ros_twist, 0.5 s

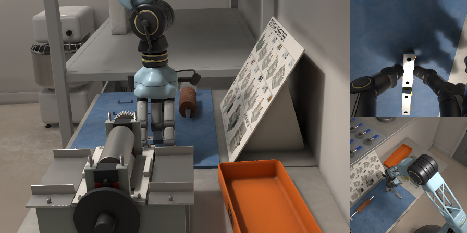R 707 18 43, 0 1 -100, 8 -100 -1, 14, tips 0 -20 176, 30 107 171, 0 17 178, -30 106 170. Camera 892 -1083 503, -12 93 -35, 99 12 -4

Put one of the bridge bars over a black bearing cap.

twist: {linear: {x: -0.001, y: -0.002, z: 0.147}, angular: {x: -0.01, y: -0.01, z: 0.77}}
gripper: {position: 0.000}
thumb: {thumb_x: 0.000, thumb_y: 0.000, thumb_z: 0.000}
index: {index_x: 0.000, index_y: -0.015, index_z: 0.008}
middle: {middle_x: 0.000, middle_y: 0.000, middle_z: 0.000}
ring: {ring_x: 0.000, ring_y: -0.016, ring_z: 0.007}
